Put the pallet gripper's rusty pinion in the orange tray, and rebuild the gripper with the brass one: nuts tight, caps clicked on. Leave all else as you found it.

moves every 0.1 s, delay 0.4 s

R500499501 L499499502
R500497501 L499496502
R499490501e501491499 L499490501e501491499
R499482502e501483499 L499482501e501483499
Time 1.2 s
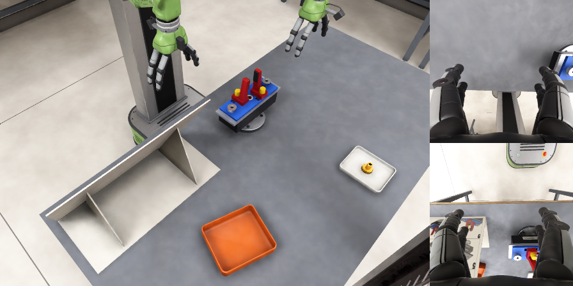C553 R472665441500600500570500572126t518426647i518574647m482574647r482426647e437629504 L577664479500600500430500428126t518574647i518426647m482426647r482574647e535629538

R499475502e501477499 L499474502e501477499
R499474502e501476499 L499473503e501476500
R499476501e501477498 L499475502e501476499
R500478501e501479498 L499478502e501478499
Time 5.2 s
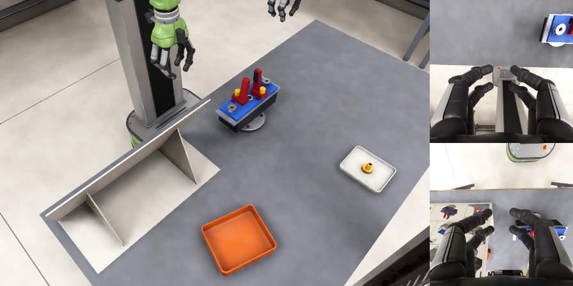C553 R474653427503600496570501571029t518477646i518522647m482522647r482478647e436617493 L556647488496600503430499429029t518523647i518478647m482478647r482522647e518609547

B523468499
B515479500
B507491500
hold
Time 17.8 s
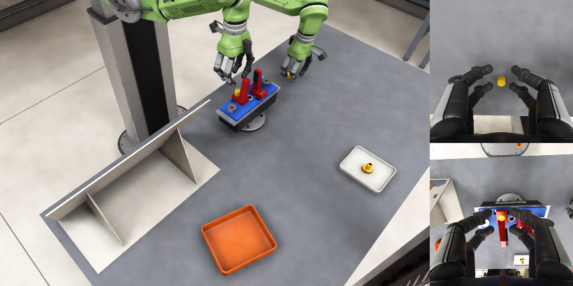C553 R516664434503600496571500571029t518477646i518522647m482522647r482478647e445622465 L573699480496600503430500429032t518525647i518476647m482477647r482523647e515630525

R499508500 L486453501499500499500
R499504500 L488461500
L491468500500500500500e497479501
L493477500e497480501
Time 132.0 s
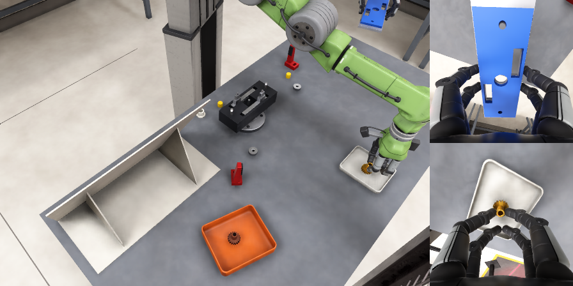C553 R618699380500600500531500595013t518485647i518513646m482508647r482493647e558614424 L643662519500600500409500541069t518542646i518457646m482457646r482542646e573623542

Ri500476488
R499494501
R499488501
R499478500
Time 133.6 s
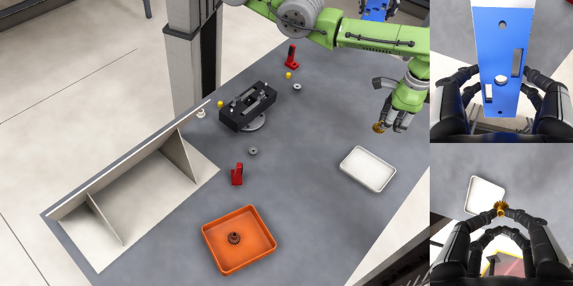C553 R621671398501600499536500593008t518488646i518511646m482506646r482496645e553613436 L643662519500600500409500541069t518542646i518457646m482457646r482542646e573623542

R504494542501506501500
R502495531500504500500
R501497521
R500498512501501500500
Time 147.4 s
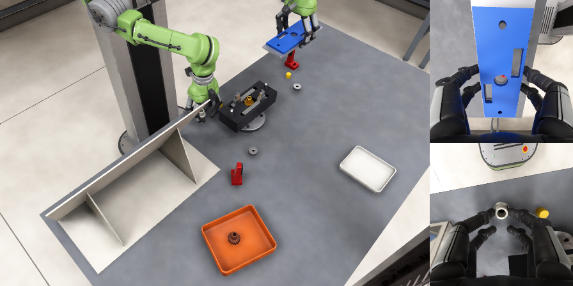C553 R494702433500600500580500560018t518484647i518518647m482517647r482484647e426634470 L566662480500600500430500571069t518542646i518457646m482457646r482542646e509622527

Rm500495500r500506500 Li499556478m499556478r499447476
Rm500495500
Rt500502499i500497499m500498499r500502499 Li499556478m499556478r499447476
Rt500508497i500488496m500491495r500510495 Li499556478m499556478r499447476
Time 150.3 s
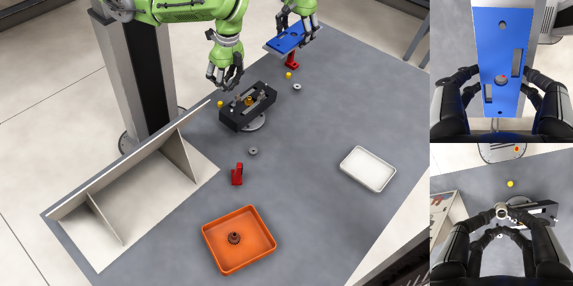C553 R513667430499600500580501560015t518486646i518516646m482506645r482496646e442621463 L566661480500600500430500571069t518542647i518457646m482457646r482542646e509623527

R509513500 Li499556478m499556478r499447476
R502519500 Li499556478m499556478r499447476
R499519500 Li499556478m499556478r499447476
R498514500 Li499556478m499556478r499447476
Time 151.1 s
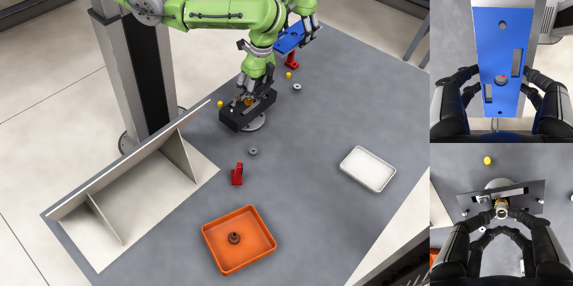C553 R532675428499600500580500560015t518486646i518516646m482506645r482496646e461619457 L566662481500600500430500571069t518542647i518457646m482457646r482542646e509623527

Li499556478m499556478r499447476
Li499556478m499556478r499447476
Li499556478m499556478r499447476
Li499556478m499556478r499447476
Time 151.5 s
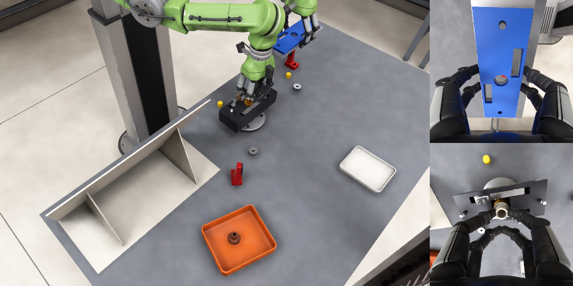C553 R532677428500600500580500560015t518486646i518516646m482506645r482496646e460620458 L566662480500600500430500571069t518542647i518457646m482457646r482542646e509622527

Li499556478m499556478r499447476
Li499556478m499556478r499447476
R498500500 Li499556478m499556478r499447476
R498500499 Li499556478m499556478r499447476
R498501499 Li499556478m499556478r499447476
R498502500 Li498556478m498556478r499447476
R498504501 Li498556478m498556478r499447476
R499504501 Li498556478m498556478r499447476
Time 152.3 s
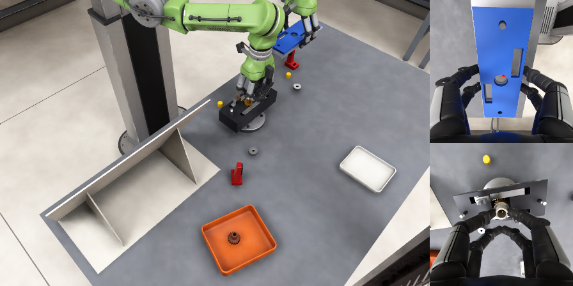C553 R532677428500600500580500560015t518486646i518516646m482506645r482496646e460620458 L566662480500600500430500571069t518542647i518457646m482457646r482542646e509622527

R499504500 Li498556478m498556478r499447476
R498504500 Li498556478m498556478r499447476
R498504500 Li498556478m498556478r499447476
R499504500 Li498556478m498556478r499447476
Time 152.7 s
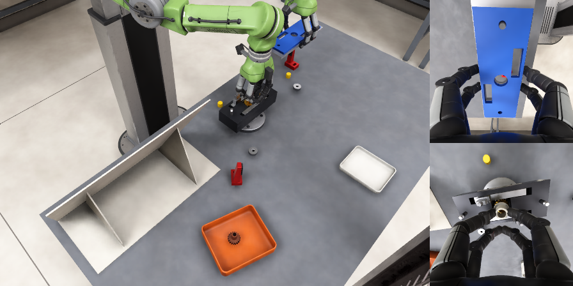C553 R531678428500600500580500560015t518486646i518516646m482506645r482496646e460621458 L566662480500600500430500571069t518542647i518457646m482457646r482542646e509622527

R499504500 Li498556478m498556478r499447476
R499504501 Li498556478m498556478r499447476
R498504501 Li498556478m498556478r499447476
R498503500 Li498556478m498556478r499447476
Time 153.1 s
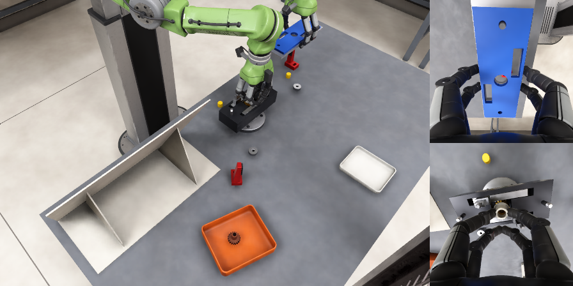C553 R531681428500600500580500560015t518486646i518516646m482506645r482496646e460622458 L566662480500600500430500571069t518542647i518457646m482457646r482542646e509622527

Li498556478m498556478r499447476
Li498556478m498556478r498447476
Li498556478m498556478r498447476
Li498556478m498556478r498447476
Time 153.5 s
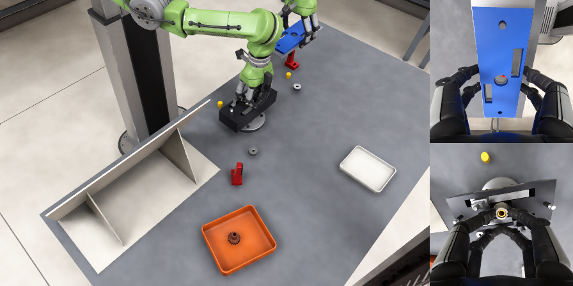C553 R531683428500600500580500560015t518486646i518516646m482506645r482496646e460622458 L566662480500600500430500571069t518542647i518457646m482457646r482542646e509622527

Li498556478m498556478r498447476
Li498556478m498556478r498447476
Rt500508497i500488496m500489495r500511495 Li498556478m498556478r498447476
Rt500501500i500499500m500499500r500501500 Li498556478m498556478r498447476
Rt500499500i500501500m500501500r500499500 Li498556478m498556478r498447476
Rt500499500i500501500m500501500r500499500 Li498556478m498556478r498447476
Rt500498499i500502499m500502499r500498499 L497498497i498556478m498556478r498447476
Rt500497499m500502499r500498499 L493499493i498556478m498556478r498447476e499497498
R499494501t500492500i500508500m500513500r500487500 L489500488i498556478m498556478r498447476e498497497
R499483501m500514501r500484501 L485501483i498556478m498556478r498447476e498500495
R497472500t500497500i500504500 L482501479i498556478m498556478r498447476e498502493
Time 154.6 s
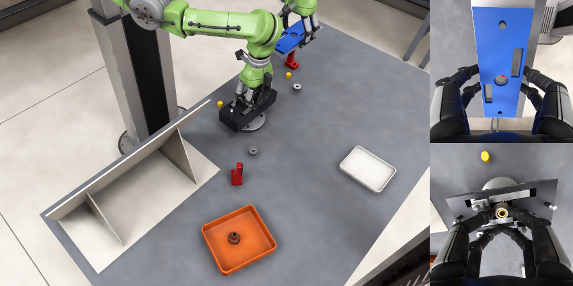C553 R531683428500600500580500560019t518484647i518518647m482508646r482494646e460623458 L566662480500600500430500571069t518542647i518457646m482457646r482542646e509622527

R495466499i500499500 L481501477i498556478m498556478r498447476e498502492
R488468497500497500500m500503500r500497500 L480501477t501461489i498556478m498556478r498447476
R476474493500493500500i500499500 L480501477i498556478m498556478r498447476
R465480490500483501500 L480501476i498556478m498556478r498447476
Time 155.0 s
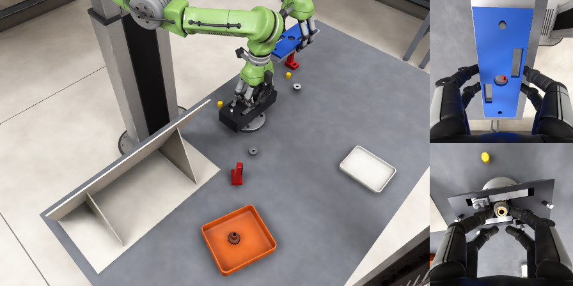C553 R532680428500600500580500560032t518477646i518524646m482518646r482484646e460622458 L563662476500600500430500571069t518542647i518457646m482457646r482542646e508622526

R459481488500468501500 L480501476i498556478m498556478r498447476
R458482488500457501500e473484503 L480501477i498556478m498556478r498447476
R461484489500453501500 L481501477499499500500i498556478m498556478r498447476
R465485490500453501500 L482501477i498556478m498556478r499447476
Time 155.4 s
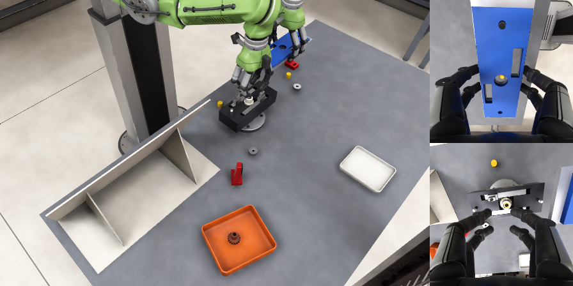C553 R527667427501600500577500564031t518477646i518524646m482524646r482477647e456618458 L555664466500600500430500571069t519542647i518457646m482457646r482542646e507623523

R468487490500453502500e484491502 L482502477i498556478m498556478r499447476
R470489490500453502500e487499502 L481502477i499556478m499556478r499447476e500501492
R471492489500453501500e488504501 L481502477i499556478m499556478r499447476e498498493
R471494487500453501500 L482500476i499556478m499556478r499447476e498498485
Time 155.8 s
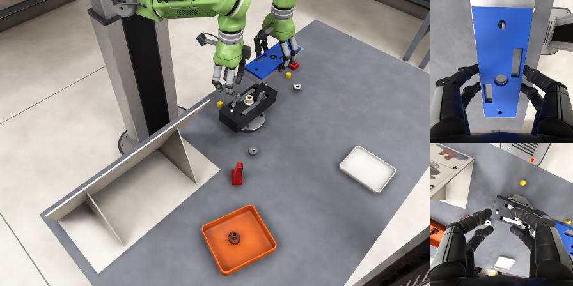C553 R510659422501600500531500595031t518477646i518524646m482524646r482476647e444613460 L546665455500600500429500571069t519542646i518457646m482457646r482542646e506624518

R470497487500453501500 L481501477i499556478m499556478r499447476
R471500486500454501500 L482501479i499556478m499556478r499447476
R472502485500454500500 L484501482i499556478m499556478r499447476
R473504483499453500500 L488502486i499556478m499556478r499447476
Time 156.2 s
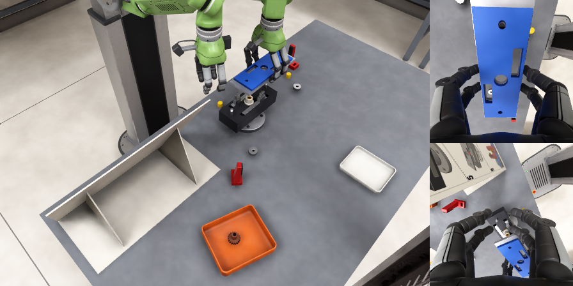C553 R498655417501600500464500593031t518477646i518524646m482524646r482476647e437612461 L539667445500600500429500570069t519542646i518457646m482457646r482542646e505624512

R473506482499453501500 L492504490
R472507481499454501500 L495506495
R470507480500454500500 L498506499
R469507480500457500500 L499505502
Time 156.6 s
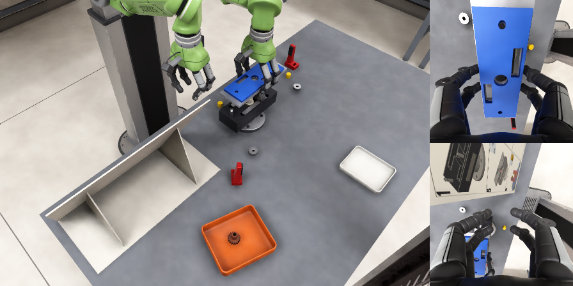C553 R486654411501600501413500549031t518477646i518524646m482524646r482476647e431610463 L531668435500600500429500570069t519542646i518457646m482457646r482542646e504624505

R470506481499463500500 L500503502
R475505484499472500500 L499502501
R482503489499482501500
R490502495499491501500 L500499501
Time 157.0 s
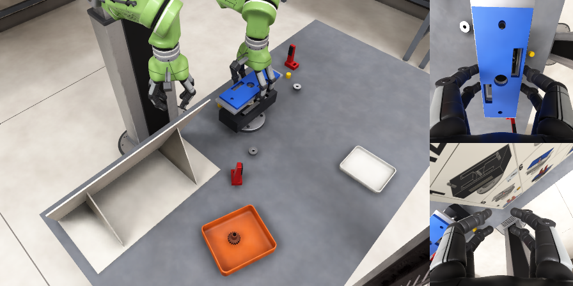C553 R473658402500600501402501482031t518477646i518524646m482524646r482476647e428610463 L529672432500600500429500571069t519542646i518457646m482457646r482542646e504625504

R496500499
hold
R500499502500500500500
R500499502
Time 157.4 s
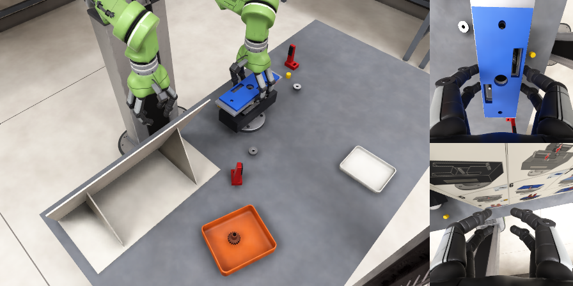C553 R463660395500600500418501443031t518477646i518524646m482524646r482476647e426610462 L529673432500600500429500571069t519542646i518457646m482457646r482542646e504626504

hold
hold
hold
hold
hold
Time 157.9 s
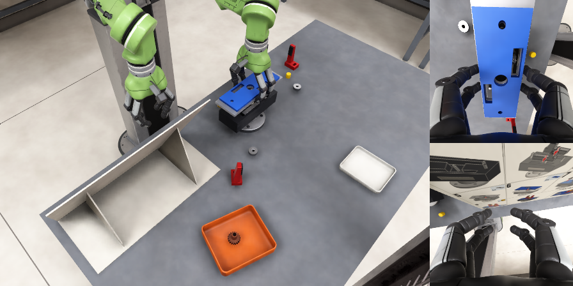C553 R462660394500600500419500441031t518477646i518524646m482524646r482476647e426610462 L529673432500600500429500571069t519542646i518457646m482457646r482542646e504626504

R501499502 L501497502
hold
R500499502 L500498502
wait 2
R499502502 L500501502
hold
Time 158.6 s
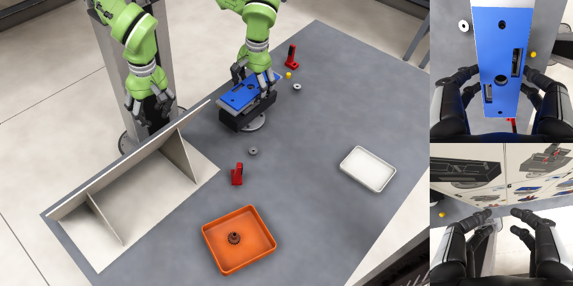C553 R462660394500600500419500441031t518477646i518524646m482524646r482476647e426610462 L529673432500600500429500570069t519542646i518457646m482457646r482542646e504626504

L500500502
L499501501499500500500
L499503502
L499503502
L500503501
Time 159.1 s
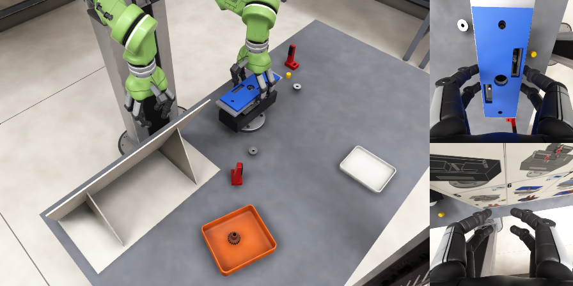C553 R462661395500600500419500441031t518477646i518524646m482524646r482476647e426611462 L529674433500600500429500571069t519542646i518457646m482457646r482542646e504626504

R500499501 L500504501
L500504501
L500503501
L499503501
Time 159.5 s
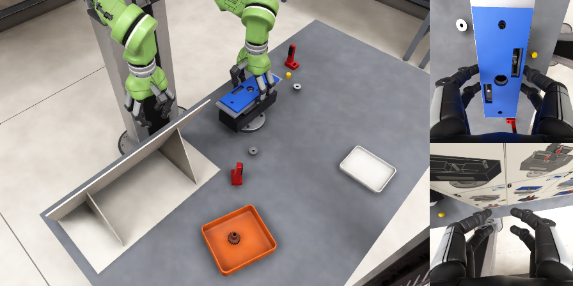C553 R462661395500600500419500441031t518477646i518524646m482524646r482476647e426611462 L529676433500600499429500571069t519542646i518457646m482457646r482542646e504627505

L499503502
L500503502
L500504501
L500504501
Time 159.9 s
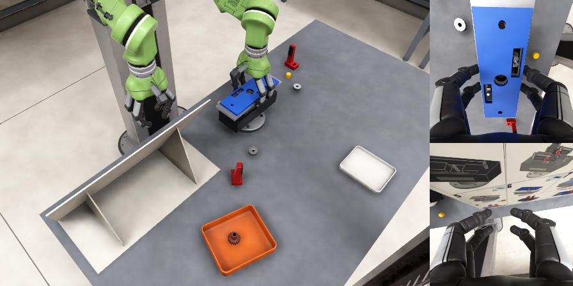C553 R462661394500600500419500441031t518477646i518524646m482524646r482476647e426611462 L529679433500600499429500571069t519542646i518457646m482457646r482542646e504628505

L500504501
L500506502
L499508502
L500499500500500500500
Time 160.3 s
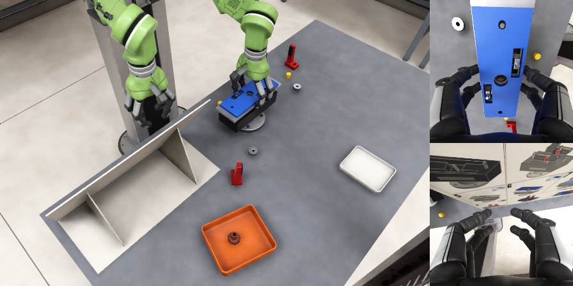C553 R462661394500600500419500441031t518477646i518524646m482524646r482476647e426611462 L529681432500600499429501570069t519542646i518457646m482457646r482542646e504629505

L500498501
hold
hold
hold
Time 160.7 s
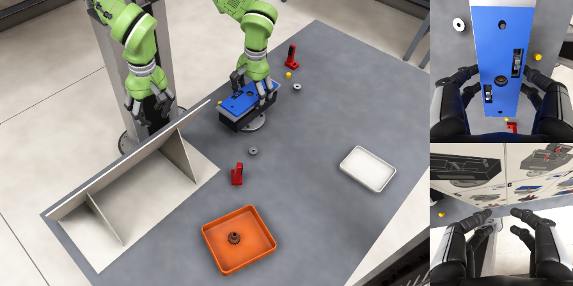C553 R462661395500600500419500441031t518477646i518524646m482524646r482476647e426611462 L529681432500600498429501571069t519542646i518457646m482457646r482542646e504629505

hold
hold
L499500502501500500500
L499502502
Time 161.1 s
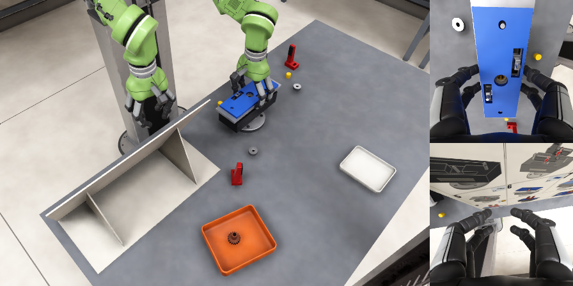C553 R462661394500600500419500441031t518477646i518524646m482524646r482476647e426611462 L529681432500600499429501571069t519542647i518457646m482457646r482542646e504629506

L499503502
L500503502
L500503502
L500503501
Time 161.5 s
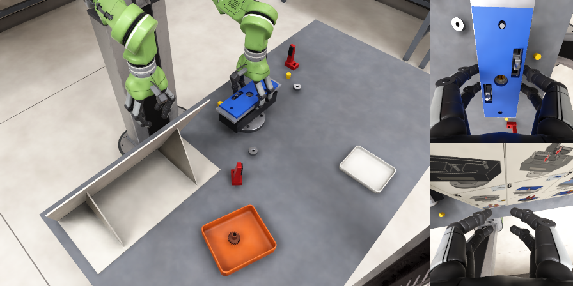C553 R462661394500600500419500441031t518477646i518524646m482524646r482476647e426611462 L529682433500600499429500571069t519542646i518457646m482457646r482542645e504629505

L499502501
hold
hold
Lt499465491i501551482m501551482r501450480
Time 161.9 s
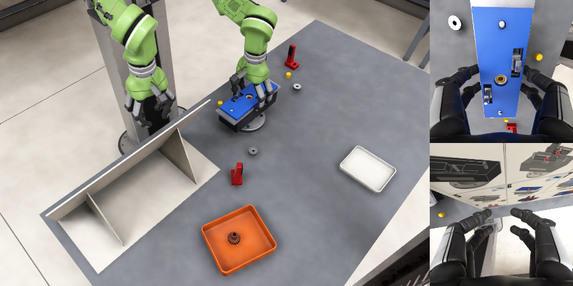C553 R462661394500600500419500441031t518477646i518524646m482524646r482476647e426611462 L529684433500600499429500571069t519542646i518457646m482457646r482542645e503630505

L500500502t500484498i500525496m500525496r500475495
Lt501500500i500500501m500500501r500500501
Lt501501500i500499500m500499500r500501500
Lt500501500i500499500m500499500r500501500
L500499501t500502500i500499500m500499500r500501500
L500490501t500503500i500498500m500498500r500503500
L500480501t500508500i500493500m500493500r500509500
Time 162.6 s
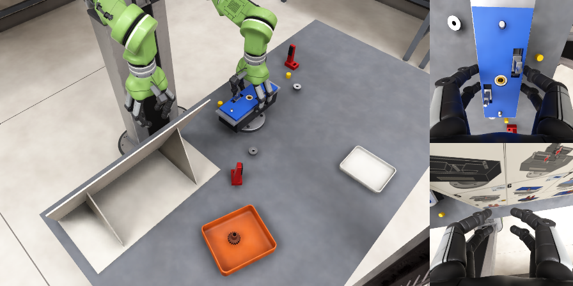C553 R462661394500600500419500441031t518477646i518524646m482524646r482476647e426611462 L529684433500600499429500571071t519543647i518456647m482456647r482543646e503630506

L499473501i500494500m500494500r500507500
L499471502t499504500i500497500m500497500
L499476501
L500484501r500500501
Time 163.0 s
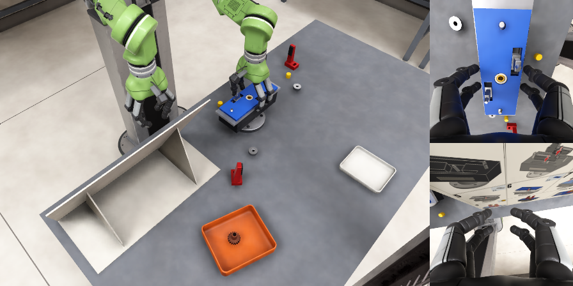C553 R462661394500600500419500441031t518477646i518524646m482524646r482476647e426611462 L529682433500600499429500571078t519546647i518453647m482453647r482546646e504630505

hold
L501497501
hold
hold
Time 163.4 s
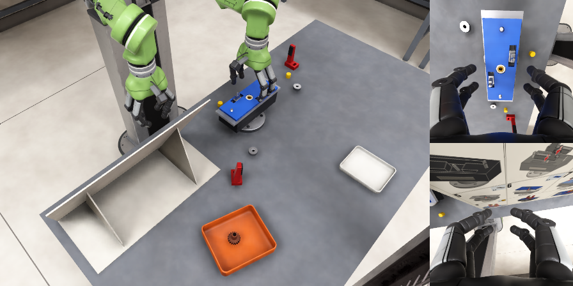C553 R462661395500600500419500441031t518477646i518524646m482524646r482476647e426611462 L529671433500600499429501571088t518552647i518448647m482448647r482552646e504626504

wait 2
R500498501 L499499501
R500497501 L499498501
L500497501
L500498502
hold
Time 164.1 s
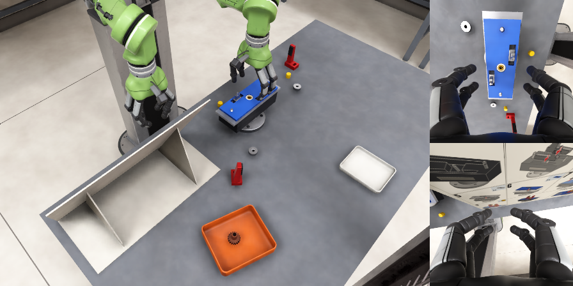C553 R462661394500600500419500441031t518477646i518524646m482524646r482476647e426611462 L529670433500600499429500571088t518552647i518448647m482448647r482552647e504625504

hold
R508496507t500503500i500496500m500497500r500504500e502504500 L505499505t500496500i500503500m500503500r500497500
R517494513t500504500i500495500m500496500r500505500e504508500 L511499509t500491500i500509500m500509500r500491500e502500501
R527491520t500504500m500496500e507509499 L517500514t500489500i500511500m500512500r500489500e505498509
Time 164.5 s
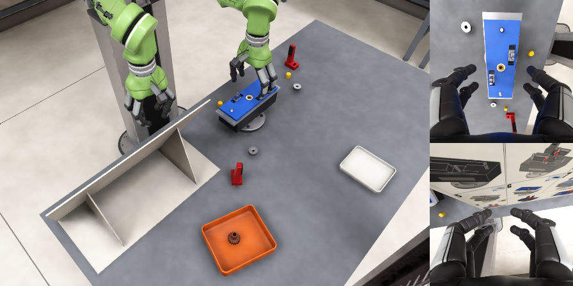C553 R462661394500600500419500441031t518477646i518524646m482524646r482476647e426611462 L529670433500600499429500571088t518552647i518448647m482448647r482552647e504625504

R535489525t500501500 L522499518t500492500i500511500m500512500r500489500e506499510
R540487528t500506498i500490497m500490497r500510497 L526499522t500495500i500512500m500512500r500488500
R542488530t500501500i500498500m500498500r500503500 L529499524t500496500i500512500m500512500r500488500
R544488528t500506498i500491497m500492497r500509497e518502495 L531499525t500492500i500512500m500512500r500488500e505499506
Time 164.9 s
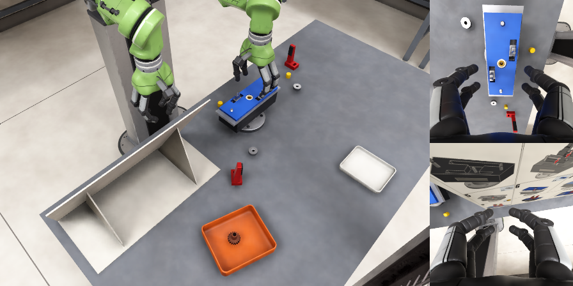C553 R467659397500600500419500441025t518480646i518520646m482521646r482480647e427612462 L532669435500600499429500571076t518545647i518454647m482454647r482546647e505626505

R545491524t500498501i500504501m500503501r500495501e522501493 L531499524t500488500i500512500m500512500r500487500
R546499515 L530501524t500488500i500512500m500511500r500488500
R546508505i500506502m500505502 L530502524t500488500i500506500m500506500r500494500
R543518492 L530506524t500495500i500505500m500504500r500496500
